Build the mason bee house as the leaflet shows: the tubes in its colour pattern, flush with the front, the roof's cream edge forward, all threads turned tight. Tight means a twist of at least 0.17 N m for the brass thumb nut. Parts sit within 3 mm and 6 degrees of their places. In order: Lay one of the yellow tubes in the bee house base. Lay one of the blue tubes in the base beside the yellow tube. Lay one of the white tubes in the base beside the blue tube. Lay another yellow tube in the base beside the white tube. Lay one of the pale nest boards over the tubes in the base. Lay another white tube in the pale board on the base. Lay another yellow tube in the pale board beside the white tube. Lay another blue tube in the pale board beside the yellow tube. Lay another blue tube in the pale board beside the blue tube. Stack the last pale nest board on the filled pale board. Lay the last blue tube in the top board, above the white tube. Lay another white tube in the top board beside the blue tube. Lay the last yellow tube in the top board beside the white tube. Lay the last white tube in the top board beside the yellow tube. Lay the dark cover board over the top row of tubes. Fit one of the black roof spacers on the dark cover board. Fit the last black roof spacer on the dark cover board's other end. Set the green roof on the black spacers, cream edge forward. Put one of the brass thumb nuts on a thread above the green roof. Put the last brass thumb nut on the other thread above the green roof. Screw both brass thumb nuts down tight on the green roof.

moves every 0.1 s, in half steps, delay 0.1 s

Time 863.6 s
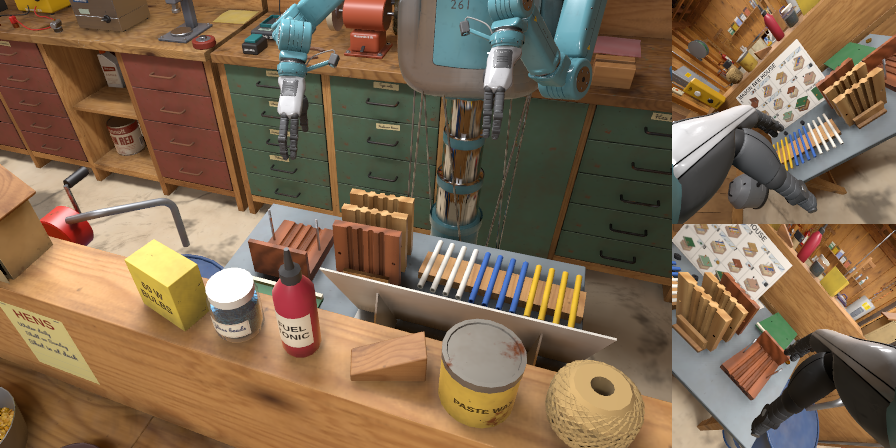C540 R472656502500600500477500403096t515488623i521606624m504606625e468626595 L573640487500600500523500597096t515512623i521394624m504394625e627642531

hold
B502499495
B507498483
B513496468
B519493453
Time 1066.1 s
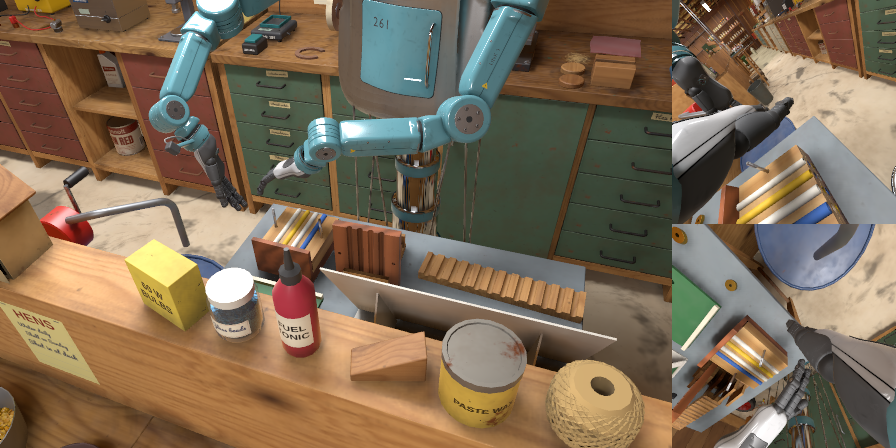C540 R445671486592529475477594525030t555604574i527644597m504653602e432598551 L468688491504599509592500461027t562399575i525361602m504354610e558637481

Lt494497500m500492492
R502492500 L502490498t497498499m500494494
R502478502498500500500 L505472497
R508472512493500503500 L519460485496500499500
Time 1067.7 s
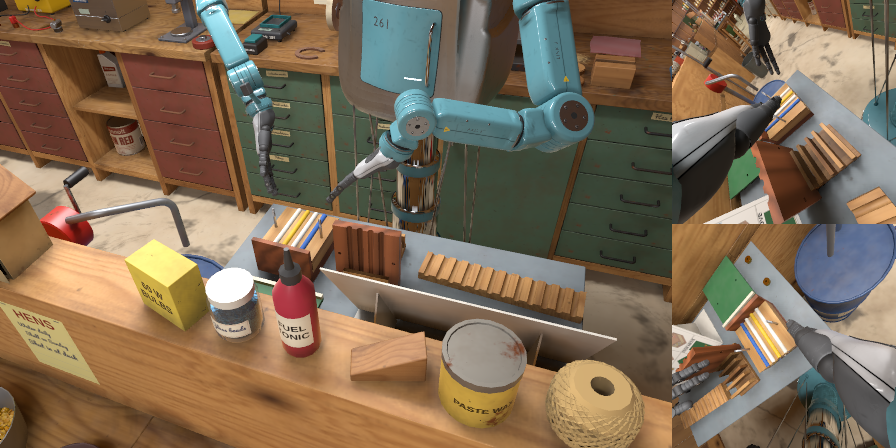C540 R472669503583532454452583472030t555604574i527644597m504653602e421592587 L519669456517597486592479468030t555396574i527357597m504346602e601629461

R546504467476500510500 L571478451487498492500
R553504450472502511500 L580472449484496489500
R558502435471504513500 L584462447478496486500
R557502427471504513500 L582454449474494483500
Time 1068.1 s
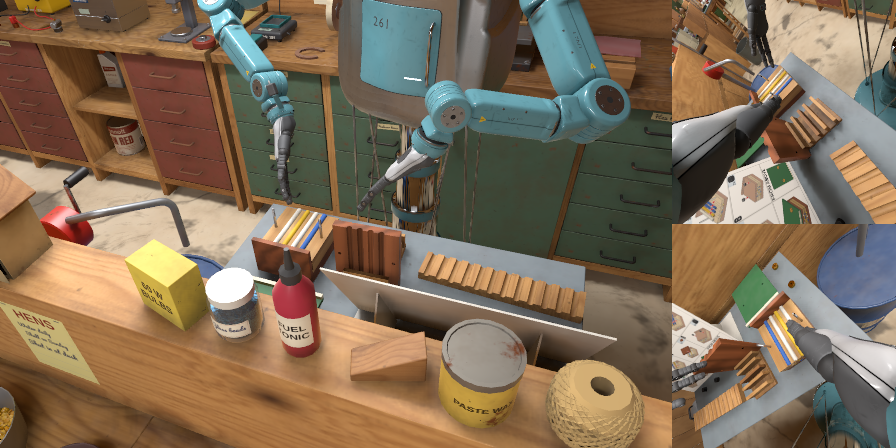C540 R483670493580529448446572457030t555604574i527644597m504653602e427610587 L536663444525593475591468473030t555396574i527357597m504346602e614622458

R555502424472502511500 L577454452472494483500
R555502424474502512500e568594471 L574462458471494481500
R556502422474504512500 L563504466474494483500
R557504425474504512500 L545554475482496489500
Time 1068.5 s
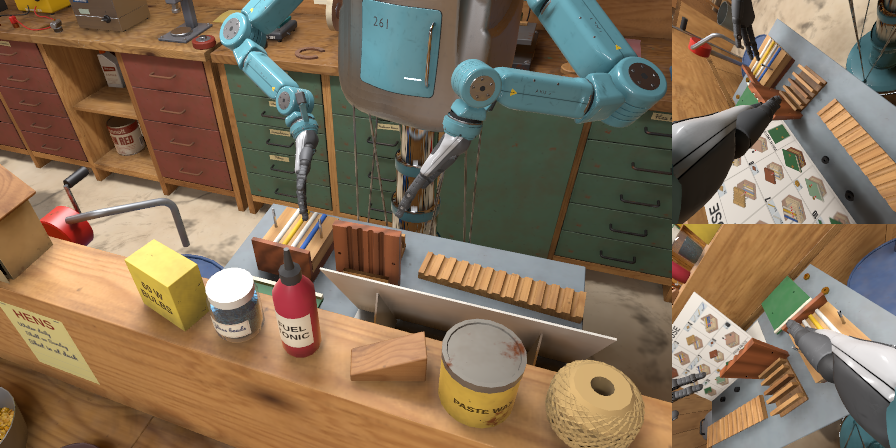C540 R495669477577525442440558445030t555604574i527644597m504653602e440629580 L552656434537583458587453485030t555396574i527357597m504346602e624614457

R552514434478504512500 L524586488489498492500
R542528446482502511500 L509594495
R526536466489502506500 L500578500
R511534486 L498554502
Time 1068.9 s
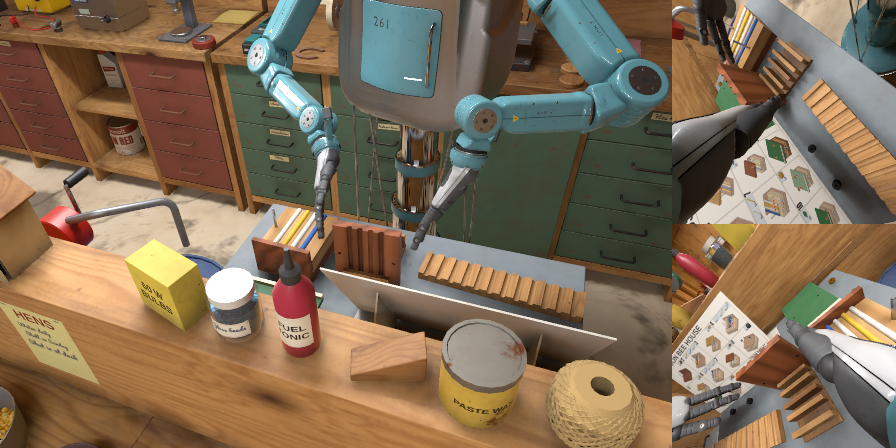C540 R504674465575522437436546439030t555604574i527644597m504653602e455640575 L556674432541579455586449489030t555396574i527357597m504346602e626618461

R503522496498500502500 L498530502
hold
hold
hold
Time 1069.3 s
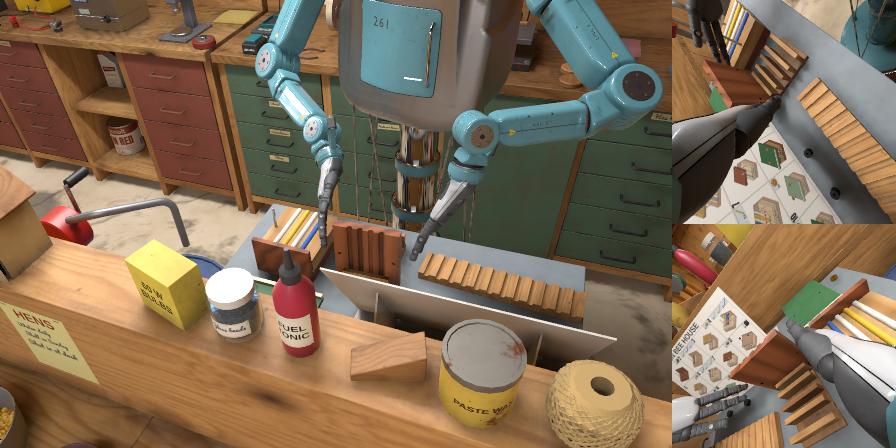C540 R504677465575522437435545438030t555604574i527644597m504653602e457642575 L555678433540579454586450488030t555396574i527357597m504346602e625620462

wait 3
R502508498 L495506503
R507516497 L489514504
R509518495 L485518506
R507518495 L483518507
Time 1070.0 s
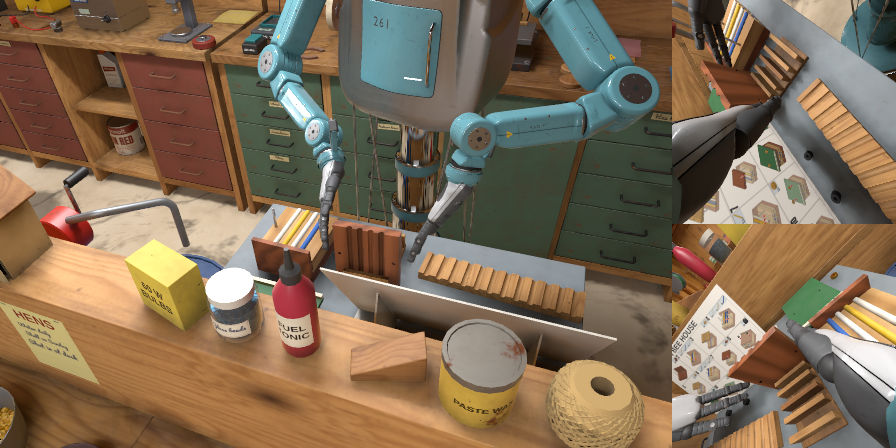C540 R506679464575521437435545438030t555604574i527644597m504653602e459643574 L553680433540579455586450488030t555396574i527357597m504346602e623622462

R507516495 L485516506
R509512497 L489512504
R511506498e503502492 L489506504
R515502494e504500490 L487502506
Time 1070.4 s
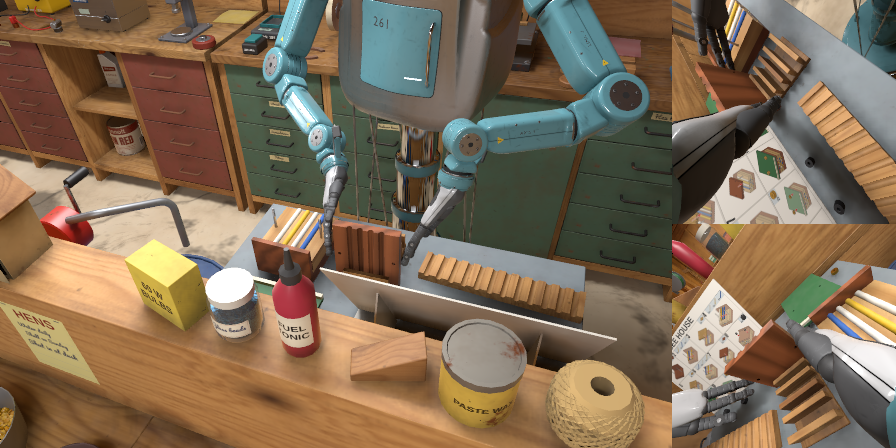C540 R507682463575522437435545438030t555604574i527644597m504653602e461644573 L551683435540579455586450488030t555396574i527357597m504346602e621624463

R513500494e507502493 L485500504
R511500496e509502495 L488500502
R509500497e505502497 L489500504
R509500497e503502496 L491500505500500502500
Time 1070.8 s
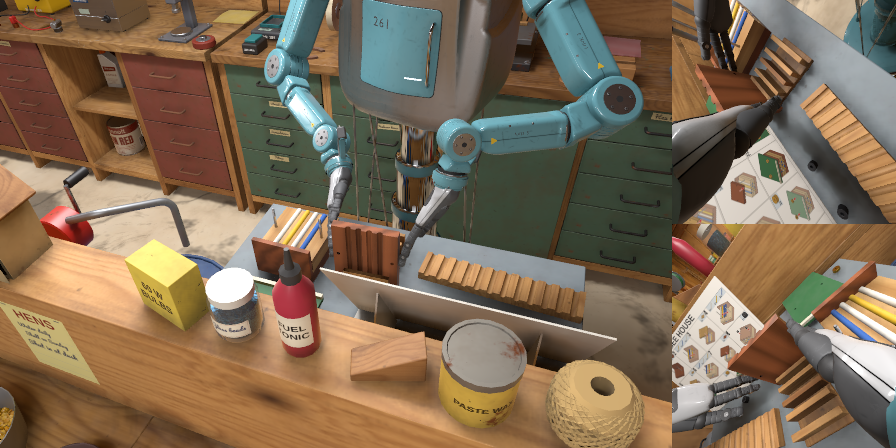C540 R509682462574522437435544439031t555604574i527645595m504655600e463644572 L548683435541579454586449489028t555396574i527357597m504350606e618625463

Ri500498502m500498502e502502498
hold
Rm500497503 Lm501495494
Ri499497503m500497504 Lm500494493
R506496499m500496504 L496496501
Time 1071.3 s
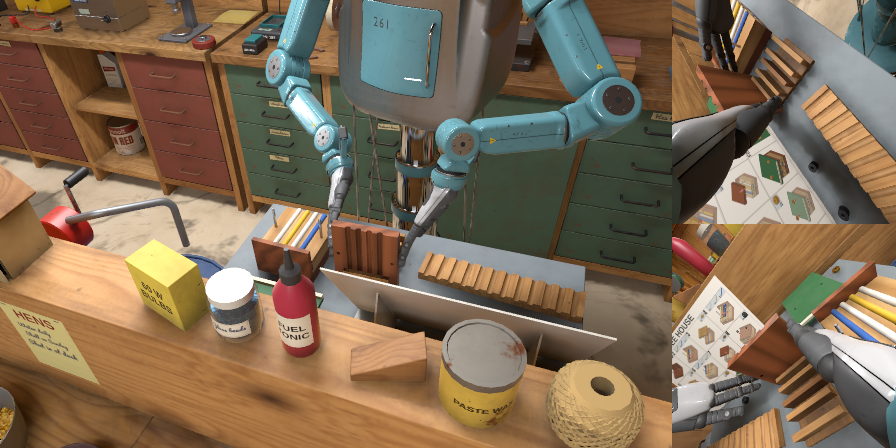C540 R509682462574522436434544439031t555604574i527645595m505655600e463645572 L548683435541579454586450489027t555396574i527357597m505351607e618626463

R506480499i499497503 L496482501m500493492
R506460499m500496504 L496460501m500492491
R504432499i500497504m500496505 L495432503m500492490
R504412501501496496500i501497504 L495412505m500491489
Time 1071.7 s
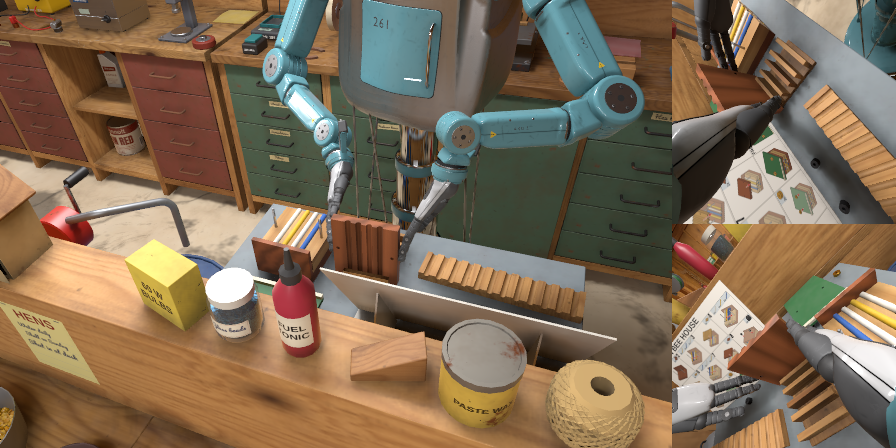C540 R509675462573523436434545440031t555604574i526644595m504654600e460643572 L548675435541579454586449489028t555396574i527357597m505350606e619623461

R501406504507498493500e445458478 L490412510502502498500m499491489
R496416511516498489500i501496504 L483424515505504497500m499492490
R489440516523500484500i501496504 L476450522505506497500m499492490
R486462520528500480500i501496505m501495505 L471474526507508495500m499492489
